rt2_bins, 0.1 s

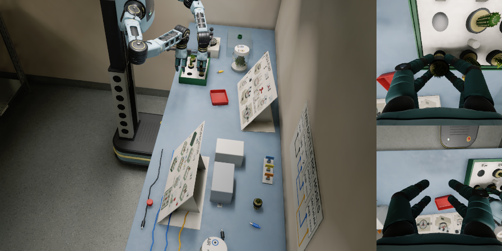R 342 -240 241, 0 1 -100, 1 100 1, 34, tips 19 -26 131, 19 25 131, -19 26 131, -19 -26 131. L 440 -39 101, 0 0 -100, 0 100 0, 17, tips 19 16 131, 19 -17 131, -19 -19 130, -19 18 130. Base. Camera 599 -1849 1425, -9 69 -71, 99 15 2

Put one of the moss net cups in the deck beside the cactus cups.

0 128 128 128 128 128 128 176 128 128 128 128 128 128 128 128 128 128 128 128 128 128 126 128 128 128 252 128 128 128 128 128 128 128 129 127 128 128 128 128 128 128
